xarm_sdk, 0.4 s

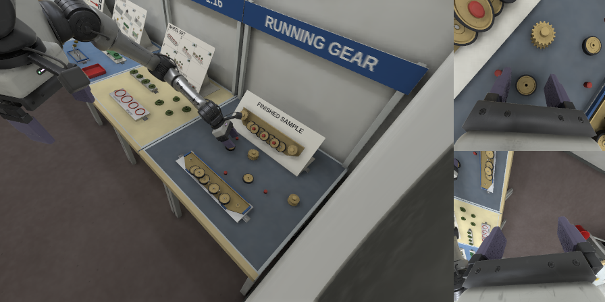R 496 37 537, 2 6 -100, 51 -86 -5, 94. L 438 559 54, 57 32 -76, 50 -87 1, 61. Base. Camera 894 21 799, -44 48 -76, 70 71 5
right.set_servo_cartesian([495.8, 37.4, 536.9, -177.4, -2.6, 30.6])
right.set_gripper_position(850)
left.set_servo_cartesian([437.8, 559.4, 54.2, 179.6, -40.5, 30.0])
left.set_gripper_position(555)
base.move(0.0, 0.0, 0.0)

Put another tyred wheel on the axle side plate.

right.set_servo_cartesian([496.0, 37.3, 537.2, -177.4, -2.6, 30.6])
left.set_servo_cartesian([437.9, 559.8, 50.4, 179.8, -40.6, 29.9])
base.move(-0.1, 0.0, 0.0)
